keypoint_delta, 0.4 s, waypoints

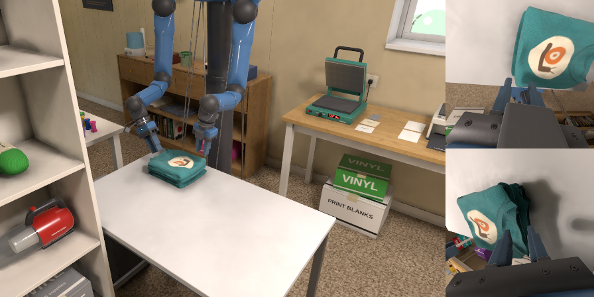R -289 739 1368, 43 84 -32, -68 54 49, 30. L -75 692 1276, -14 99 10, -80 -17 58, 30. Base. Camera 823, 1 47 88, 100 -2 0

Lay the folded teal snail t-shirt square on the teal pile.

R490468474502509508469517532 B500500500
